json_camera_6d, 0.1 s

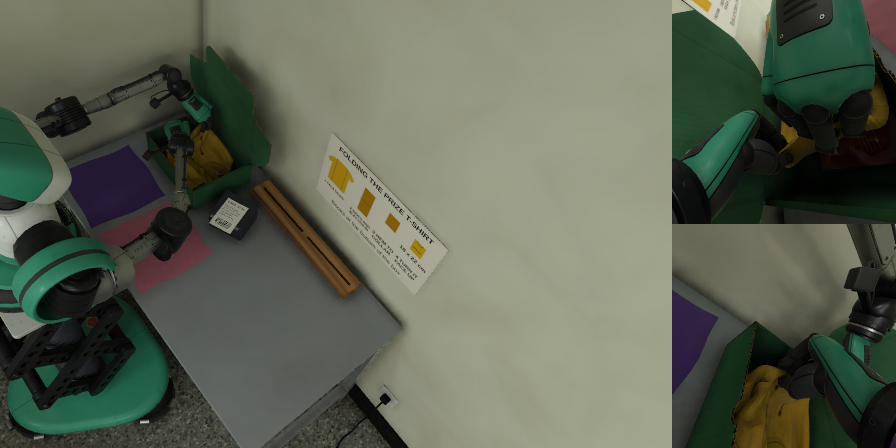R -527 -272 1781, -11 23 97, -37 -91 18, 0, tips 10 43 123, 22 53 126, 3 56 127, -12 48 122, -28 50 109. L -464 -328 1830, -14 36 92, -83 -55 8, 1, tips 14 -38 125, 16 -56 125, 2 -53 126, -13 -47 121, -28 -49 110. Base. Camera 1534, 19 -53 -82
{"right": {"position": [-0.527, -0.272, 1.781], "rotation": [-0.923, 0.340, -0.181, -0.370, -0.912, 0.176], "gripper": 0.000, "thumb": [0.010, 0.043, 0.123], "index": [0.022, 0.053, 0.126], "middle": [0.003, 0.056, 0.127], "ring": [-0.012, 0.048, 0.122], "little": [-0.028, 0.050, 0.109]}, "left": {"position": [-0.464, -0.328, 1.830], "rotation": [-0.537, 0.755, -0.377, -0.831, -0.549, 0.085], "gripper": 0.001, "thumb": [0.014, -0.038, 0.125], "index": [0.016, -0.056, 0.125], "middle": [0.002, -0.053, 0.126], "ring": [-0.013, -0.047, 0.121], "little": [-0.028, -0.049, 0.110]}, "base": [0.000, 0.000, 0.000]}

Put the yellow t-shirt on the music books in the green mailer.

{"right": {"position": [-0.530, -0.270, 1.785], "rotation": [-0.920, 0.345, -0.184, -0.375, -0.912, 0.167], "gripper": 0.000, "thumb": [0.017, 0.056, 0.118], "index": [0.020, 0.044, 0.122], "middle": [0.004, 0.049, 0.123], "ring": [-0.012, 0.047, 0.121], "little": [-0.028, 0.050, 0.109]}, "left": {"position": [-0.467, -0.327, 1.836], "rotation": [-0.538, 0.751, -0.383, -0.829, -0.555, 0.076], "gripper": 0.000, "thumb": [0.019, -0.074, 0.107], "index": [0.020, -0.036, 0.117], "middle": [0.005, -0.042, 0.120], "ring": [-0.013, -0.048, 0.122], "little": [-0.028, -0.049, 0.110]}, "base": [0.000, 0.000, 0.000]}
